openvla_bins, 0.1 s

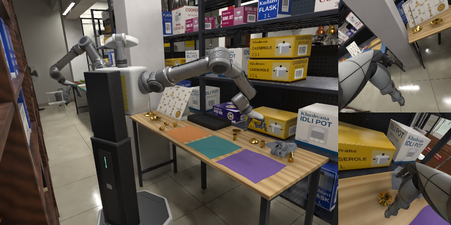R 540 104 1336, 10 88 47, 98 0 -22, 73, tips 9 -10 133, 17 112 134, 7 47 80, -11 43 72. L -791 -133 1780, 6 96 28, -55 26 -79, 104, tips 9 10 133, 25 -112 135, 7 -113 135, -11 -113 131. Base. Camera 597, -6 -96 -28

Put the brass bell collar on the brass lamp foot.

128 132 130 128 128 128 167 128 133 129 128 123 129 128 128 128 128 128 128 128 128 128 128 128 128 255 128 128 128 128 128 128 128 128 128 128 128 128 128 128 128
